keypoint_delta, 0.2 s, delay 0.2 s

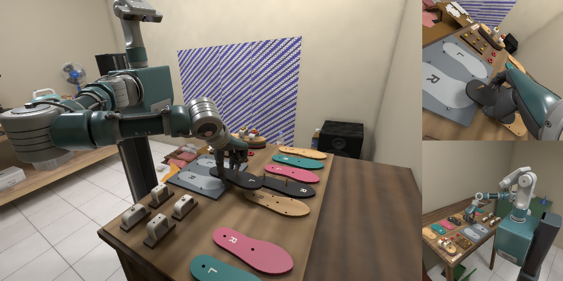R 27 322 514, 4 100 -2, 56 -1 83, 46, tips 15 12 125, 24 73 125, 7 74 126, -9 40 58, -21 41 52. Base. Camera 390, -3 39 92, 100 9 0

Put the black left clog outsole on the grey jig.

R459504610512500510496500486t500519498i499493499m500488496r499501499l500502498 B500500500
